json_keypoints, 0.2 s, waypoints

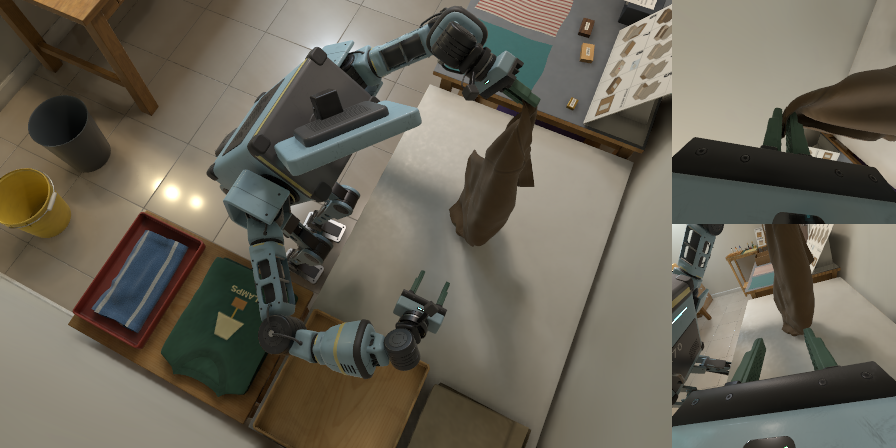R 563 -232 288, -1 94 -34, 100 1 0, 54. L 584 134 585, 93 0 -37, -37 8 -92, 8. Base. Camera 556 -629 1543, -21 31 -93, 88 47 -4
{"right": {"points": [563.8, -345.1, 328.8, 525.8, -232.6, 287.7, 600.1, -232.0, 287.7]}, "left": {"points": [472.3, 133.9, 629.8, 578.5, 134.8, 572.2, 588.8, 132.6, 597.8]}, "base": [0.0, 0.0, 0.000]}

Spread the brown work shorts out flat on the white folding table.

{"right": {"points": [562.7, -342.5, 330.7, 524.7, -229.7, 290.6, 598.9, -229.1, 290.6]}, "left": {"points": [470.4, 146.0, 632.6, 578.1, 135.8, 579.6, 585.2, 133.7, 598.2]}, "base": [0.1, 0.0, 0.000]}
